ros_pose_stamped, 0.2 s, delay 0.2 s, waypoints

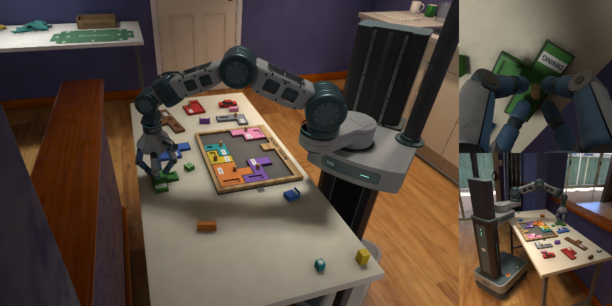R 462 -506 45, 0 0 -100, 66 -75 0, 29, tips 0 -24 157, 23 0 158, 0 24 157, -23 0 158. Base. Camera 1063 204 729, -68 -47 -56, -58 81 3
pose: {position: {x: 0.4623, y: -0.5057, z: 0.0449}, orientation: {x: -0.935, y: -0.354, z: 0.002, w: 0.000}}
gripper: {position: 0.0293}
thumb: {thumb_x: 0.0000, thumb_y: -0.0244, thumb_z: 0.1572}
index: {index_x: 0.0230, index_y: 0.0000, index_z: 0.1578}
middle: {middle_x: 0.0000, middle_y: 0.0239, middle_z: 0.1574}
ring: {ring_x: -0.0227, ring_y: 0.0000, ring_z: 0.1578}
base: {forward: 0.0000, left: 0.0000, turn_left: 0.000}

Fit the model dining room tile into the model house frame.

pose: {position: {x: 0.4626, y: -0.5061, z: 0.0322}, orientation: {x: -0.935, y: -0.354, z: 0.001, w: -0.001}}
gripper: {position: 0.0098}
thumb: {thumb_x: 0.0000, thumb_y: -0.0144, thumb_z: 0.1573}
index: {index_x: 0.0102, index_y: 0.0000, index_z: 0.1577}
middle: {middle_x: 0.0000, middle_y: 0.0132, middle_z: 0.1575}
ring: {ring_x: -0.0099, ring_y: 0.0000, ring_z: 0.1577}
